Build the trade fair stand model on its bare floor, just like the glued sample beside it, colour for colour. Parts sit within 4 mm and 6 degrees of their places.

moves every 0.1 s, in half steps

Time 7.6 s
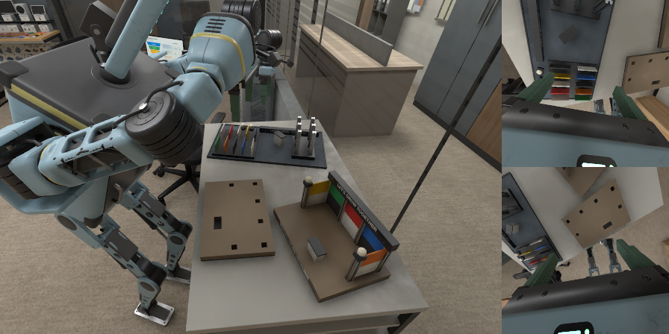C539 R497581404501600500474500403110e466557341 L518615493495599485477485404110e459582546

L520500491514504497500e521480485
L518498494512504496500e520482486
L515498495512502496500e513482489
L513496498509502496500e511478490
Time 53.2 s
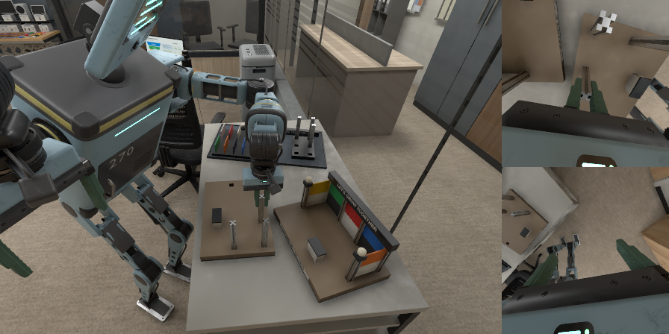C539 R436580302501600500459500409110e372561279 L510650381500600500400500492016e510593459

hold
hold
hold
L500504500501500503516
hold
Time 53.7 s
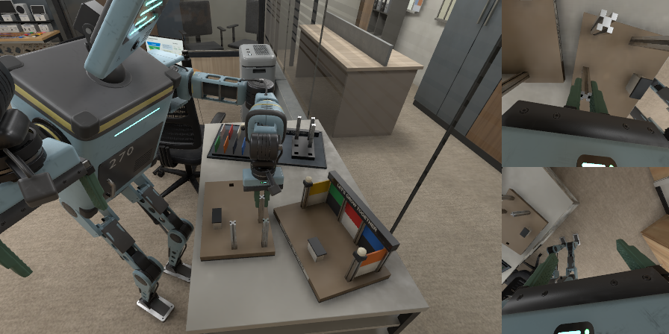C539 R436580302501600500459500409110e372561279 L510650381500600501400500492017e510594459

L499504502500500500500
L500500500
L500490500
L500474500
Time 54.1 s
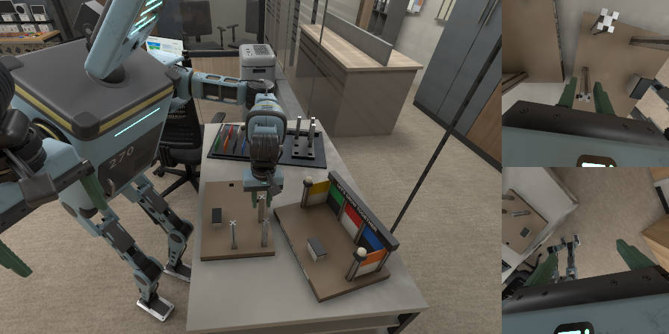C539 R436580302501600500459500409110e372561279 L510650381499600501400500492032e510594459

L500460500
L501450503
L509448517500502500503
L521452538e505470538
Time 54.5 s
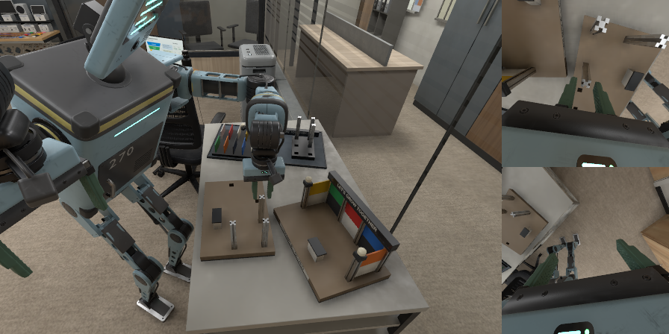C539 R436580302501600500459500409110e372561279 L511640383500600501400500492034e510589460

L534464563500504500500e506476560
L545470583500506500500e505484578
L551478594e501492587
L553482595500506500500e497494582
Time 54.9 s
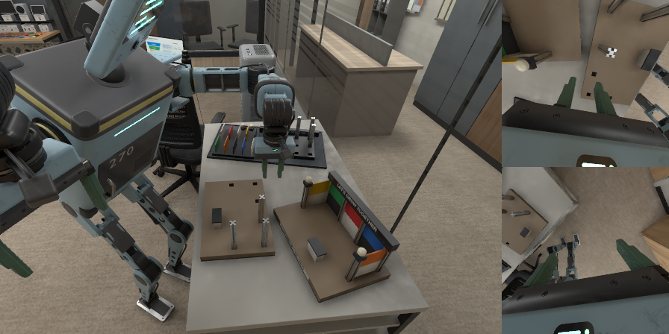C539 R436580302501600500459500409110e372561279 L520634399500600500400500495035e511585476

L553486595500506500500e492494584
L552488597502506501500
L552492597502506501500
L553496595500506500500
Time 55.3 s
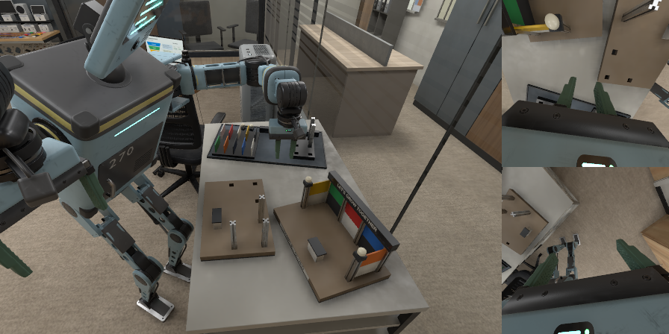C539 R436580302501600500459500409110e372561279 L530631417499600501400499499035e509585493

L554496596500506500500
L553498598500506500500
L554498596500506500500e478498557
L554500596501504498500e477496549
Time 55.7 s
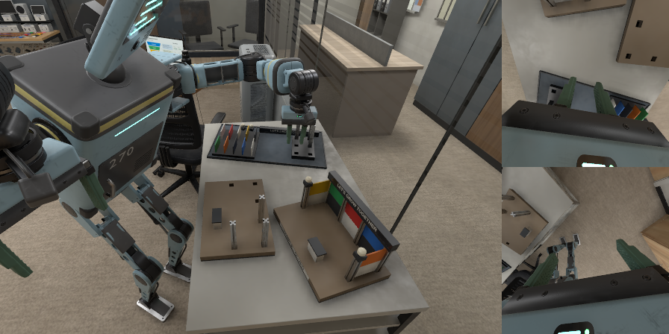C539 R436580302501600500459500409110e372562279 L543630441499600500400499505035e504586507

L553500595501504498500e479498543
L553502595500506500500e480498537
L553508598502506501500e480502533
L554506596501506498500
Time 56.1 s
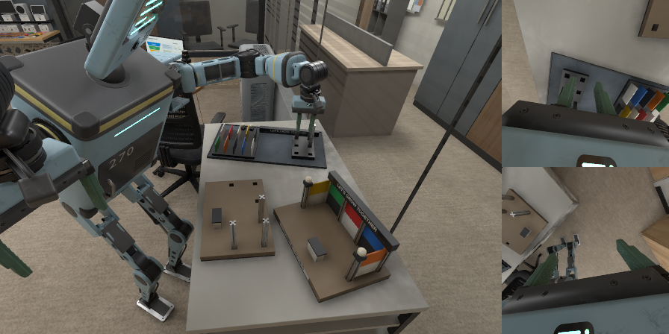C539 R436580302501600500459500409110e372561279 L555631461499600500400499509035e500585515

L553510595501506498500
L552512592501506498500
L546514582
L539518568500504500500
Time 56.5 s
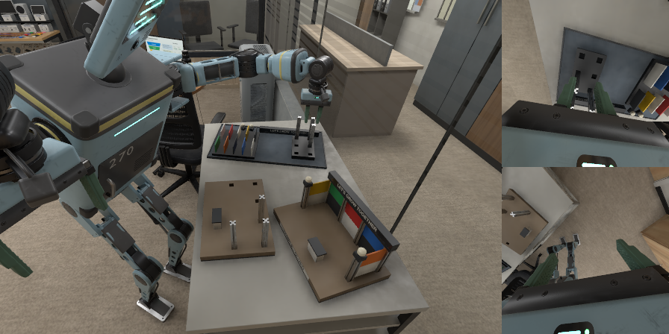C539 R436580302501600500459500409110e372561279 L565634481499600501401499513035e498587518

L528520550
L517518529501502498500
L508514514
hold
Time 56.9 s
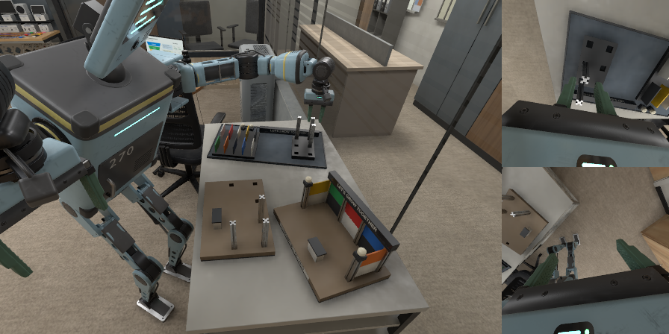C539 R436580302501600500459500409110e372561279 L570637488499600501401499515035e498588517

hold
hold
L501514498
L501530498
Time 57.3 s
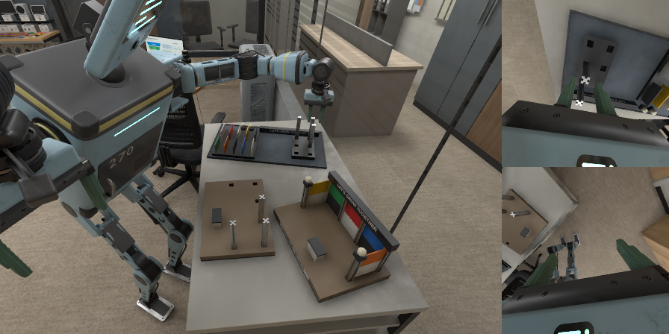C539 R436580302501600500459500409110e372561279 L570639488500600501401499514035e498588517

L500546500e499510502
L500552500e499512502
L500544500e500512500
L500530500
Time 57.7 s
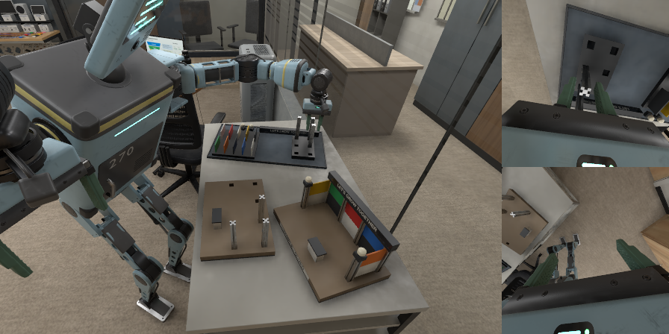C539 R436580302501600500459500409110e372561279 L570649488499600501401499514035e498591517

L500514500
hold
hold
L500500500500500500465
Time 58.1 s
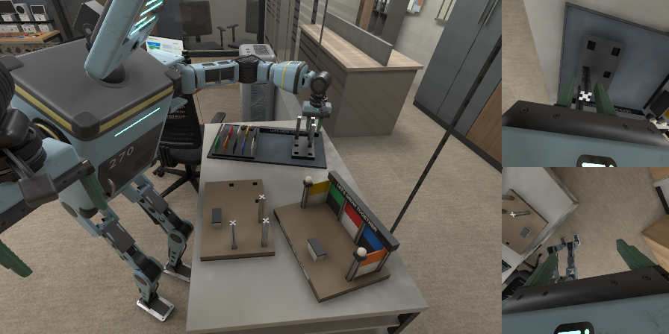C539 R436580302501600500459500409110e372561279 L570650488499600501401499514035e498592517

hold
hold
hold
hold
hold
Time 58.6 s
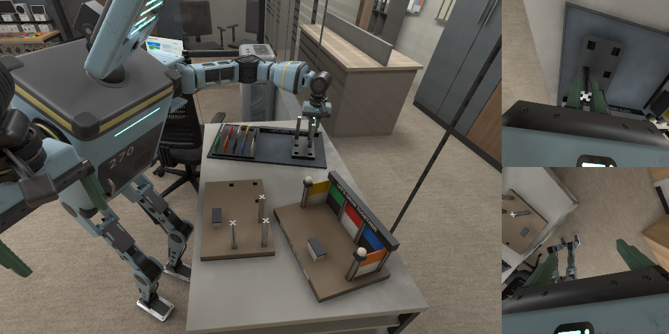C539 R436580302501600500459500409110e372561279 L570650488499600501401499514016e498592517

L500486500
L500470500
L496462495
L489464487
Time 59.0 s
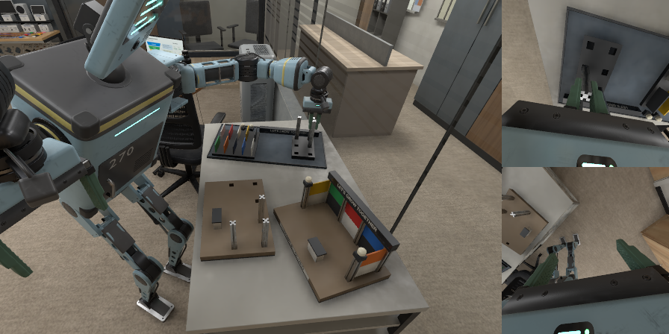C539 R436580302501600500459500409110e372561279 L569644488500600501401500514016e498590518

L477468468499498502500
L463474449499496502500
L450480432500494500500
L443484421500494500500e498492503
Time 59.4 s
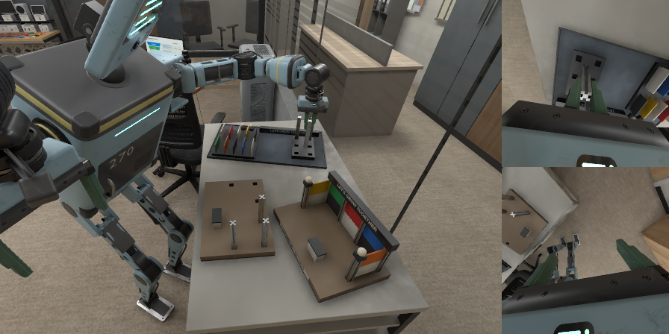C539 R436580302501600500459500409110e372561279 L561639476500600501401500511016e497589520

L440488417501494503500e503492495
L438490416499494502500e505496491
L438494416499494502500e508498486
L441494415500494500500
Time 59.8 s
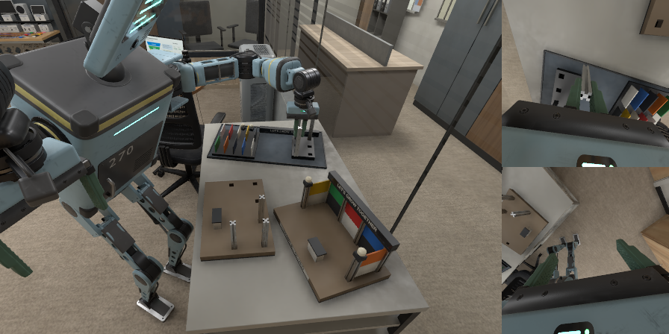C539 R436580302501600500459500409110e372561279 L549637460500600501400500507016e498588518

L440498417502494501500
L438498416499494502500
L438498416499492502500
L440500417e522496460
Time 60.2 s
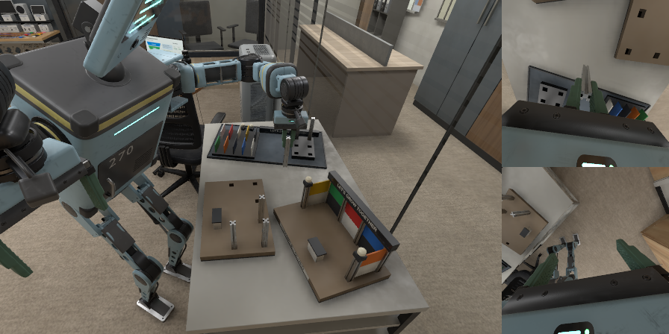C539 R436580302501600500459500409110e372561279 L534637440499600501400499501016e502588511

L441502415500494500500e523494453
L441502415500492500500e523500446
L440504417500494500500e522502441
L439510419499494502500e520504435
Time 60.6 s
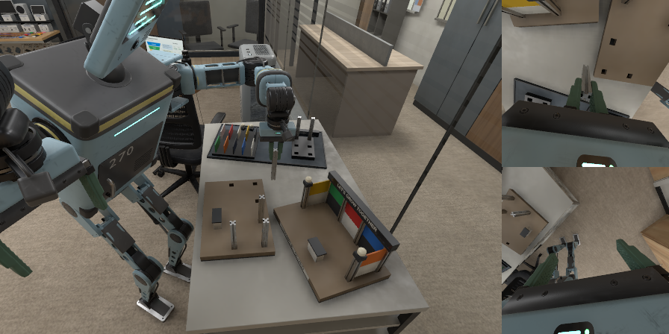C539 R436580302501600500459500409110e372561279 L521638422500600501400500497016e507588499

L443512421499494502500e519506434
L448512427500494500500e516506435
L456516438500496500500e511506439
L464516451
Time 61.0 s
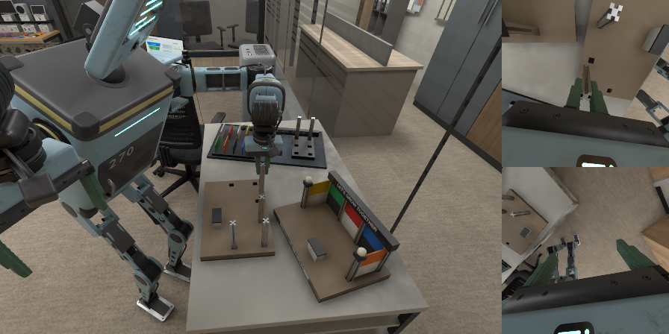C539 R436580302501600500459500409110e372561279 L512640408500600501400500493016e510589485

L477518468500498500500
L489520484500498500500
L497510493
hold
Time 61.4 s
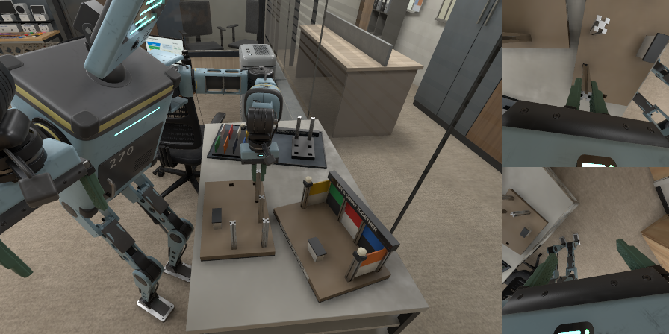C539 R436580302501600500459500409110e372561279 L508644403500600501400500492016e511591481

hold
L500504500
L502510501
L502512501
L502510501
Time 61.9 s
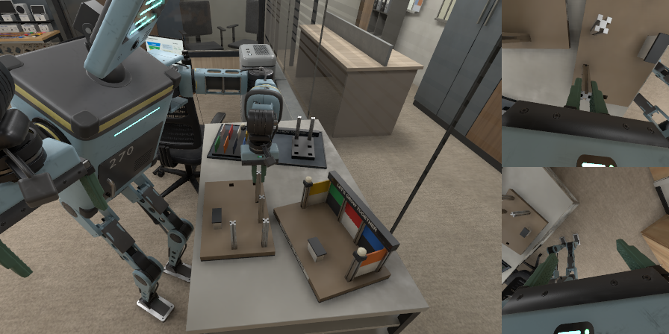C539 R436580302501600500459500409110e372561279 L509645404500600501400500492016e511592481

L500508500
L500508500
L500514500
L500518500
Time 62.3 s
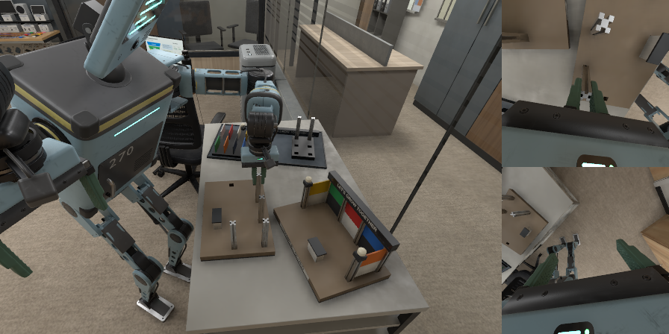C539 R436580302501600500459500409110e372561279 L508648404500600501400500492016e511593481

L500518500
L500514500
L500508500
hold
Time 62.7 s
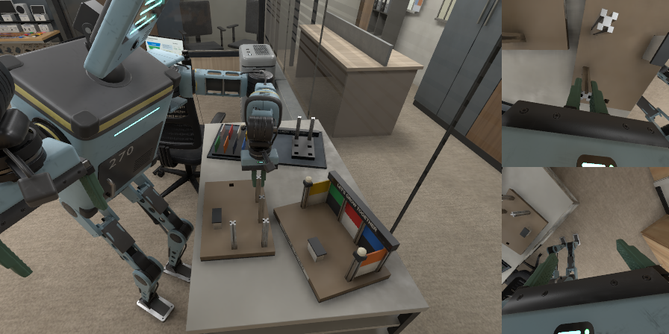C539 R436580302501600500459500409110e372561279 L508650404500600501400500492016e511594481

hold
L500506500500500500516
hold
hold
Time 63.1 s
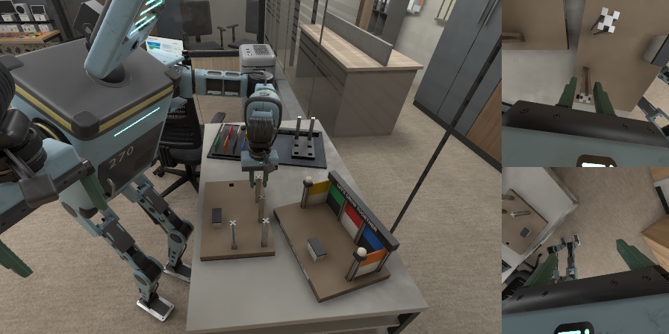C539 R436580302501600500459500409110e372561279 L509651404500600501400500492032e511595481

hold
L500496500
L500484500
L500470500
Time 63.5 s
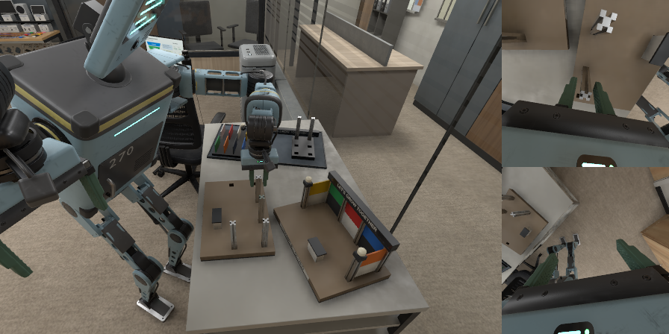C539 R436580302501600500459500409110e372561279 L508650404500600501400500492032e511594481

L500456500
L501448505500500500503
L510450522
L521458543499502502500e495474544
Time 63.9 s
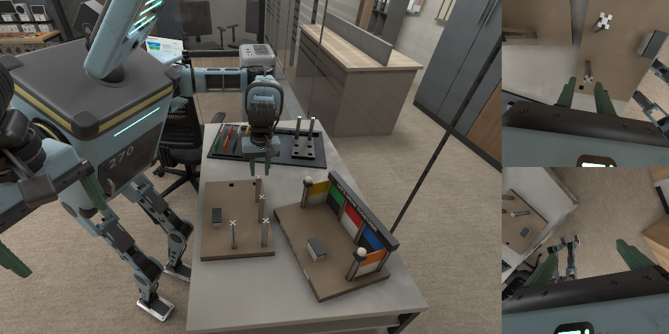C539 R436580302501600500459500409110e372561279 L509639405500600501400500492035e511590483

L531466565499504502500
L538472581500506500500
L541478590500506500500
L543484591500506500500
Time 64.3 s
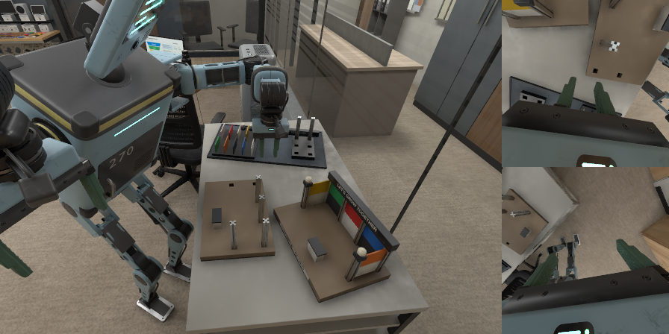C539 R436580302501600500459500409110e372561279 L517633422499600500400499496035e507587498

L544488594500506500500
L545490592500506500500e467494574
L545492592503506499500e466492568
L545494592503506499500e466498557
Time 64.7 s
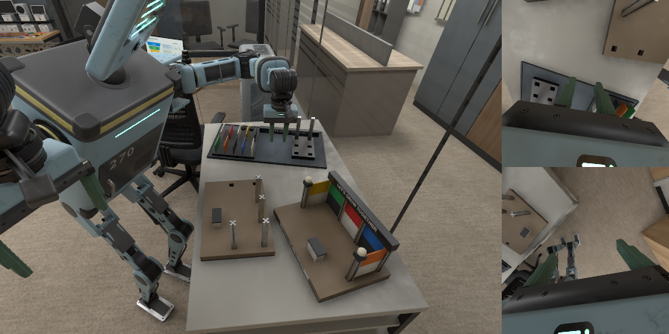C539 R436580302501600500459500409110e372562279 L527631442499600500400499500035e500586514

L545494592500506500500e464500555
L544498594500506500500e465498551
L543502596502506501500
L546496593501506498500
